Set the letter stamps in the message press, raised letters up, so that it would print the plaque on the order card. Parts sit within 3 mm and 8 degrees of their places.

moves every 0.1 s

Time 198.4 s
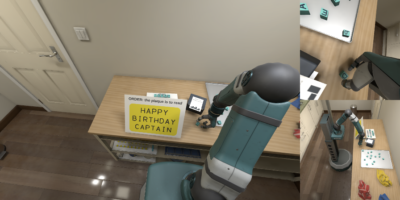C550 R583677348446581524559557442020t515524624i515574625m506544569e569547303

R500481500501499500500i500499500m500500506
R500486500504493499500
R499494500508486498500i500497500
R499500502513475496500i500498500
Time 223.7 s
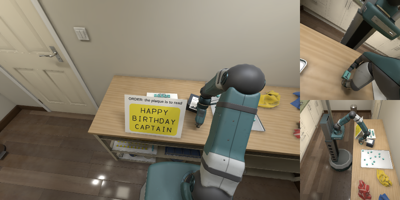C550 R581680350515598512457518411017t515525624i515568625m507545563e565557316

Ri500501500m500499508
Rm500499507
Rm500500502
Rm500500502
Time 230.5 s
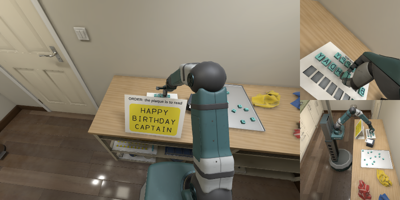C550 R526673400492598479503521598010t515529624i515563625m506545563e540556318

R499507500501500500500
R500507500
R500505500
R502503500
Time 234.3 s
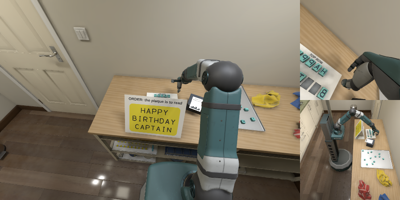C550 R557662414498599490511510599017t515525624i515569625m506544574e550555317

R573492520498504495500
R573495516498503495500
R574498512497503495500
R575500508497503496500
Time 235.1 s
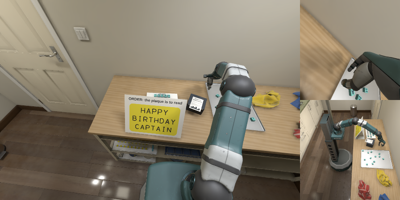C550 R617663420507598481522517596017t515525624i515569625m506544574e575573325

R575515486497503496500
R573516483497502497500
R561516483497502497500
R548515485498502498500
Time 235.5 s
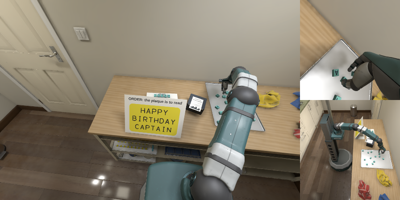C550 R644669413510597476526520594017t515525624i515569625m506544574e588588325

R528513490
R513512495
R503509499
R501506500
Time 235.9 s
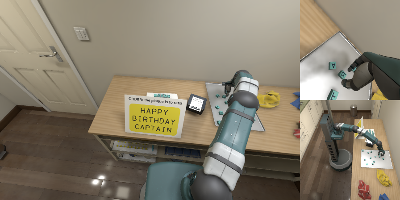C550 R650673411511596476527521594017t515525624i515569625m506544574e592593325

R500503500500500500500
hold
hold
R500503500
R500507500
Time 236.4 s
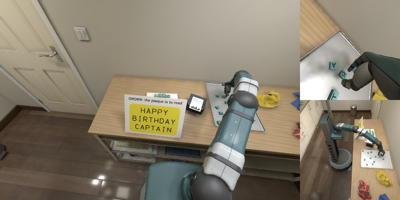C550 R650674412511596476527521594017t515525624i515569625m506544574e592594325

R500511499
R500511500t500504500i500495500
R500509500
R500507500t500504500i500495500
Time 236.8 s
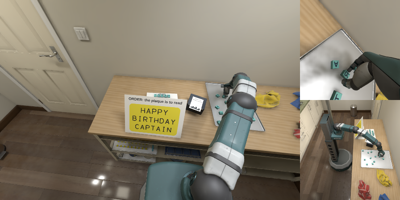C550 R650679411511596476527521594013t515527624i515566625m506544574e592596326

R500504501t500503500i500495500
Rt500503500i500495500
R500500501t500503500
R500499501i500497499m500500499
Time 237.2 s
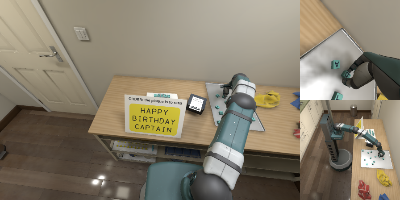C550 R650680412511596476527521594009t515529624i515562626m506544574e592597326

R500495500t500506498i501494497m500500497
R500490500t501510497i502490496
R500481499500501501500m500500497
R498478496500503502500i501491498m500500497
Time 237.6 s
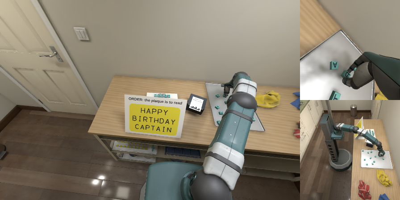C550 R650676412511596475527521594007t515530624i516561625m506544572e592595325

R493483484500511506500m500500497
R485493470500521511500m500500497
R475499455499533516500m500500497
R467501444498542520500
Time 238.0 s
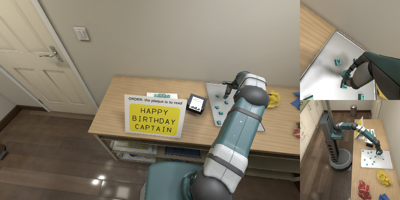C550 R643672401490596476549526583007t516531624i515561625m506544568e590580320

R460502440497547520500m500500497
R456503440496548519500
R452503443494547518500m500500497
R449503446492547516500
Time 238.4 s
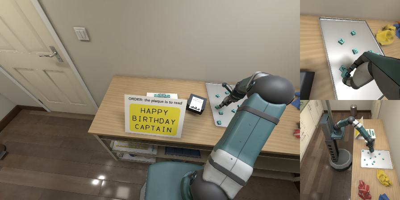C550 R624672377453588492581547536007t516531624i515561625m507544565e584560310

R444503449491545514500
R441503452490543511500m500501498
R438503456488540509500
R439503461487536507500
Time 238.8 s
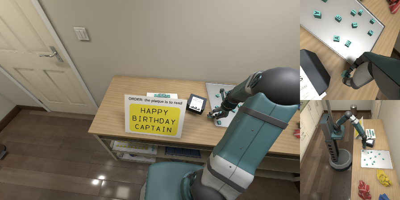C550 R599673358442580516577560478007t516531624i515561625m507545563e575549302

R450504471488528504500
R465505481491518502500
R481511491495509501500
R493515497
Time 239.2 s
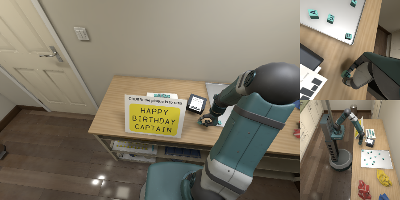C550 R584676349445580523564559450007t516531624i515561625m507545562e568546301

R499514500
R501509500t500507499i501493498
R500504500t500502499i500498499
Rt500499500i500501500
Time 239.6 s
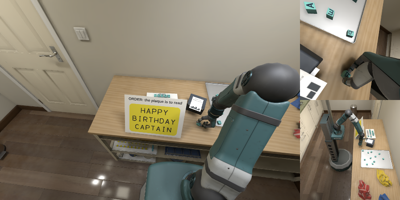C550 R583680349445580523563558449008t515530624i515562625m507545562e569548304

Rt500497500i500503500
Rt500496500i500504500
hold
Rt500499500
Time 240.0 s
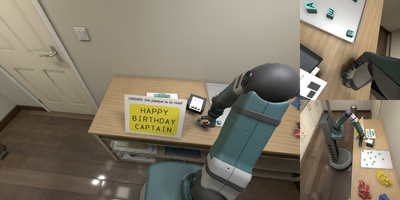C550 R583680349445580523563558449013t515526624i516564625m507545562e569548304

Rt500501500i499503501
Ri499504501
hold
hold
R500496500t500496500i499511500m500499504
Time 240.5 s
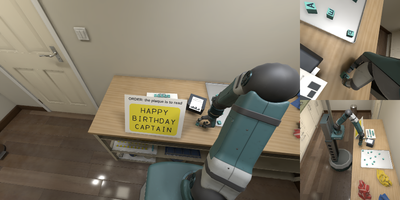C550 R583680349445580523563558449012t515527624i515564625m507545562e569548304

R500491500i500512500
R500484500t500496500i500510500m500499508
R500481500500499500500i501500500m500499507
R500486500503493499500i500497500m500500506
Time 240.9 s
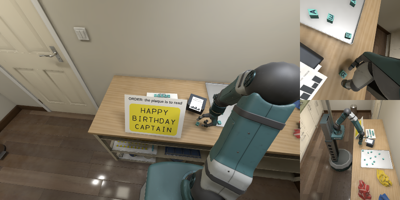C550 R583673349444580523564559451021t515523624i515574625m507543571e568545300

R500494501507485498500i500496500m500500504
R499499502513473495500
R499500502516463492500
R498500502517458488500
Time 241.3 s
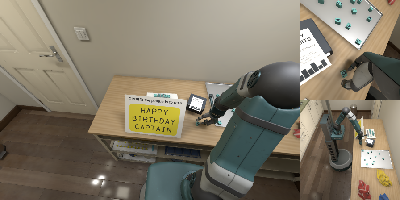C550 R583673349443581513581558493020t515523624i515572625m507543574e566542296

R497500503517456485500
R495500503516455482500
R494499502514455479500
R494499501512458478500
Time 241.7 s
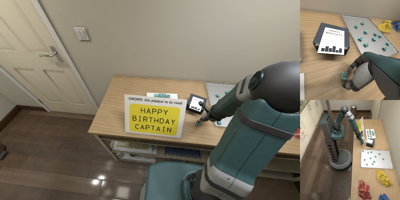C550 R582673350463593501577531556020t515523624i515572625m507544574e563539292

R494500501510464478500
R494503501507475484500
R496506501504486491500
R498512501501494496500
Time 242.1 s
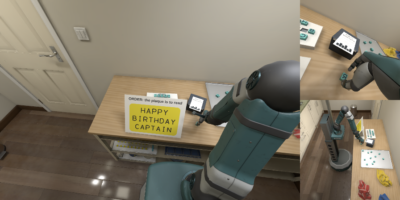C550 R581675350482598500559511580020t515523624i515572625m507544574e562539293

R499517500t500504500i500495500
R499515500t500508500
R500510500t500503500i500495500
R500504500t500503500i500495500
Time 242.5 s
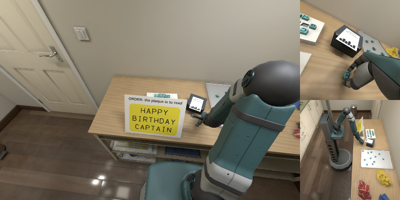C550 R581680350482598500559511580012t515528624i515567625m507544574e564543298

Rt500502500i500495500
hold
R500499500t500501500i500498499
R500494500t500504499i501494498m500500499
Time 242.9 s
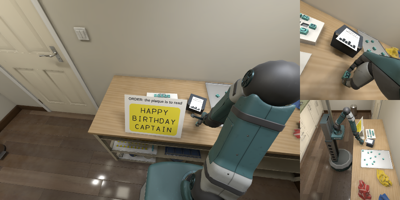C550 R581680350482598500559511580011t515528624i515565625m507544574e564543298

R500487500t501508498i502491497m500500497
R500473500t501510497i502490497
R499462501500499500500m500500497
R492460508500497500500i501491498m500500497
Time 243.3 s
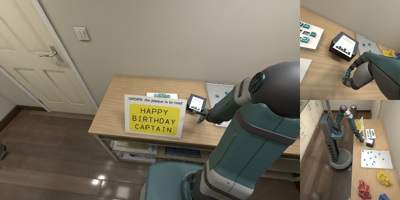C550 R580668351483598500558510581009t515529624i516563625m507544570e560537289

R484464517499493500500m500500497
R470468533497487500500m500500497
R458471545495482500500
R449478553495481500500i501490497m500500497
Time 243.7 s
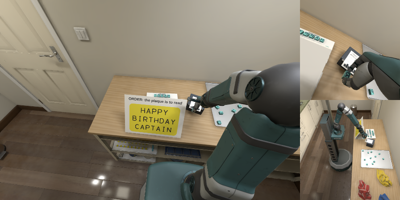C550 R568655364484598492541514590009t515529624i516564625m507544567e553534283

R446486556495481500500
R444496557495481499500
R443505556495482499500m500501498
R445514553496485499500
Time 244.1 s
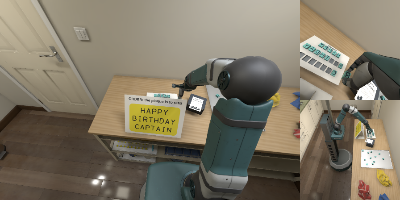C550 R547654387489597480517521596010t515529624i515563625m507544564e549540297

R449521549497487499500
R462525537498490499500
R475527523499494500500
R488527510
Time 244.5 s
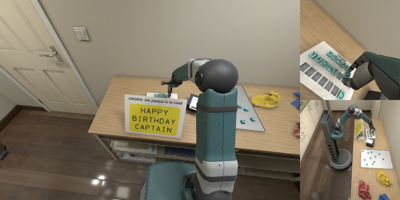C550 R533664400493597475506525597010t515529624i515563625m507545564e543551313

R495527503
R499521500
R500513499
hold
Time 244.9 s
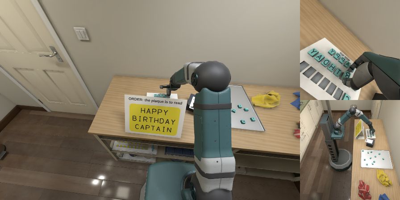C550 R533671400493597476506524597010t515529624i515563625m507545564e542555318

R500501500
hold
hold
R501502499503500500500
R501504498506500500500
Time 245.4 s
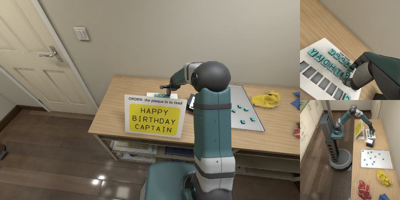C550 R533672400493597477506523597010t515529624i515563625m507545564e542555318

R501506498505500500500
R500508499
R500508499
R500506500
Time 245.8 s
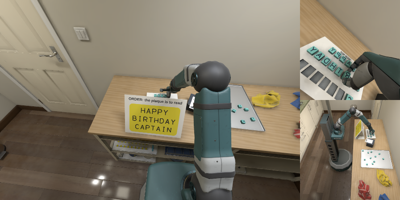C550 R533675399493598482506519598010t515529624i515563625m507545564e542556318

R499503501
R498501502501500500500
R498500501502500500500
R499501499503500500500
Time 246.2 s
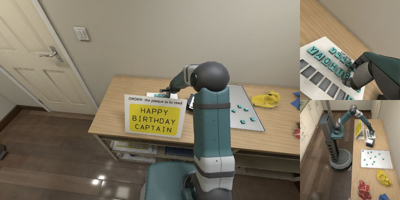C550 R532675400492598483506518598010t515529624i515563625m507545564e542556318

R500502499505500500500
R500502498507500500500
R500502498507500501500
R500502498506500501500
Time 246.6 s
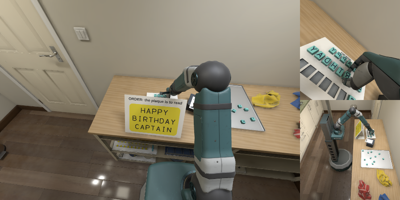C550 R532676400492599491505509599010t515529624i515563625m507545564e542555318

R500502498505500500500
Rt501507498i501493498m500500499
R500501499501500500500t500502500i500498500
Rt500499500i500501500m500500501
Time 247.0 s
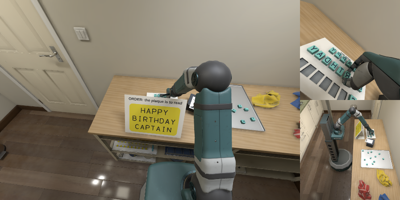C550 R533677399492600496505505600011t515528624i515563625m507545563e542555317

Rt500497500i500503500m500500501
hold
Rt500498500
Rt501500500
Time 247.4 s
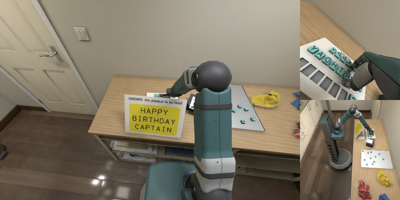C550 R533677399492600496505505600014t515526624i515565625m507545564e542555317

Rt500501500i500502500
Rt500501500
hold
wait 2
R500495500
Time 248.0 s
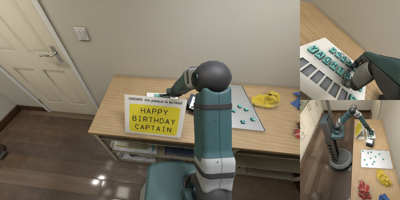C550 R533677399492600496505505600014t516526624i515567625m507545564e542555317

R501489500
R502482500t500499500i500502500m500499503
R506477500500500499500t500497500i500504500m500499506
R519474498500500498500m499499507
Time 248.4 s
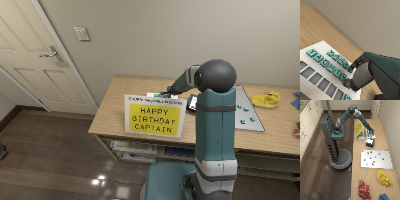C550 R534670399492600496505505600016t515525624i515569625m507544567e543551313

R535473497500500496500t500497500m499500506
R552470495500500493500m499500504
R564468494500500492500m500500502
R570470494499501491500m500500502
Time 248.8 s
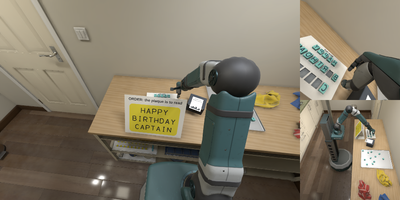C550 R553658397501600496506504600019t515523624i515571625m506543573e550545305

R572474494499501491500
R573479494498500491500
R574484494498500490500
R574490493497500491500
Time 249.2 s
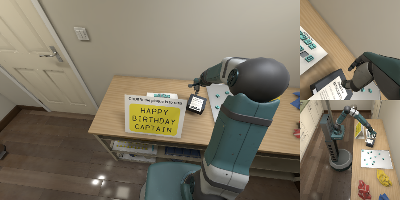C550 R582649395513599494507505600020t515523624i515571625m506543574e558543301

R574495493497500491500
R574500493497499491500
R575505493496499491500
R574511493496498491500
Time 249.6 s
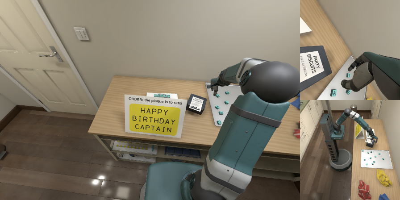C550 R612648393525596490508509599020t515523624i515571625m506543574e568546302

R574516493496498491500
R573521493496498491500
R573526493496497492500
R572532493495497492500
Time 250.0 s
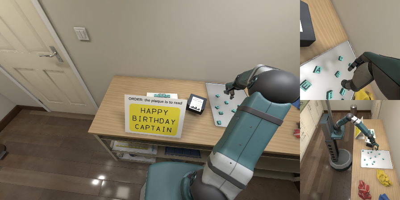C550 R642656390537592484506514599020t515523624i515571625m506543574e581556308

R570535493495496492500
R559533494496497493500
R545529496497497495500
R526522497
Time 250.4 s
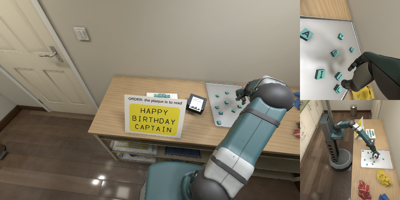C550 R666669388545587480503521598020t515523624i515571625m506543574e594572312

R511517499500499498500
R503511499
R501507500
R500504500
